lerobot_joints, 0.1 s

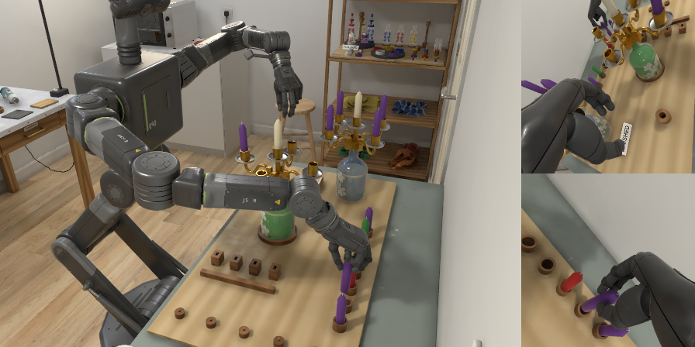R joints 83 31 -86 52 84 -48 1, 694 -233 896, 0 1 -100, 94 34 0, 12, tips 15 33 124, 24 57 125, 6 62 125, -10 41 58, -21 40 53. L joints 136 78 -120 124 108 -59 -7, 379 257 1056, 0 0 -100, -64 77 0, 45, tips 15 -16 124, 24 -76 125, 6 -77 125, -10 -40 66, -22 -39 59. Torso joints 288. Base. Camera 805 -1046 1571, -32 82 -48, 93 36 -2
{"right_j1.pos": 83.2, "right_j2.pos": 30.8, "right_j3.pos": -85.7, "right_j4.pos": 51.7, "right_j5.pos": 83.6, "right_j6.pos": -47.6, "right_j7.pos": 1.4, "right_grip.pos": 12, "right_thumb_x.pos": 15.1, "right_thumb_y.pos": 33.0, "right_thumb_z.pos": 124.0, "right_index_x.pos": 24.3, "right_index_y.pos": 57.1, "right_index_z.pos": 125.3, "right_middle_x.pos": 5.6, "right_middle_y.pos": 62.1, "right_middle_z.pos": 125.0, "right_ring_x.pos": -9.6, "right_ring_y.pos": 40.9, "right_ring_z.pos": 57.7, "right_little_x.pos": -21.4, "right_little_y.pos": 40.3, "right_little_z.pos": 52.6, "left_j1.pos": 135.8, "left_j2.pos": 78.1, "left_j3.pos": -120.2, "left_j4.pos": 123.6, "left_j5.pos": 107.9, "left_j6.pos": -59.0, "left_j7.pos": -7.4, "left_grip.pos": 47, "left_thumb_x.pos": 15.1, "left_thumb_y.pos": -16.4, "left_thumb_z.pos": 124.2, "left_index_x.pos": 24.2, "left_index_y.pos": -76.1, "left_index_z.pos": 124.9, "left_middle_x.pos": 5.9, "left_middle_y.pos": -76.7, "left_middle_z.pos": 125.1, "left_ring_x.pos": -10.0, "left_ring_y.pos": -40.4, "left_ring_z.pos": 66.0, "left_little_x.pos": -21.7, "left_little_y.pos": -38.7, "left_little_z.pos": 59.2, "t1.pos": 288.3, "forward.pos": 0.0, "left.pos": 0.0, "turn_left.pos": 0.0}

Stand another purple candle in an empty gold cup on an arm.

{"right_j1.pos": 88.7, "right_j2.pos": 34.8, "right_j3.pos": -87.0, "right_j4.pos": 65.9, "right_j5.pos": 79.5, "right_j6.pos": -54.0, "right_j7.pos": 13.3, "right_grip.pos": 0, "right_thumb_x.pos": 16.3, "right_thumb_y.pos": 45.0, "right_thumb_z.pos": 120.2, "right_index_x.pos": 22.8, "right_index_y.pos": 51.0, "right_index_z.pos": 123.0, "right_middle_x.pos": 6.3, "right_middle_y.pos": 55.9, "right_middle_z.pos": 123.0, "right_ring_x.pos": -10.1, "right_ring_y.pos": 41.4, "right_ring_z.pos": 56.5, "right_little_x.pos": -21.3, "right_little_y.pos": 40.8, "right_little_z.pos": 51.6, "left_j1.pos": 135.8, "left_j2.pos": 78.2, "left_j3.pos": -120.2, "left_j4.pos": 123.6, "left_j5.pos": 107.9, "left_j6.pos": -59.0, "left_j7.pos": -7.4, "left_grip.pos": 47, "left_thumb_x.pos": 15.3, "left_thumb_y.pos": -16.4, "left_thumb_z.pos": 124.3, "left_index_x.pos": 24.2, "left_index_y.pos": -75.9, "left_index_z.pos": 124.8, "left_middle_x.pos": 5.8, "left_middle_y.pos": -76.9, "left_middle_z.pos": 125.1, "left_ring_x.pos": -10.0, "left_ring_y.pos": -40.2, "left_ring_z.pos": 65.4, "left_little_x.pos": -21.0, "left_little_y.pos": -38.6, "left_little_z.pos": 58.8, "t1.pos": 288.3, "forward.pos": 0.0, "left.pos": 0.0, "turn_left.pos": 0.0}
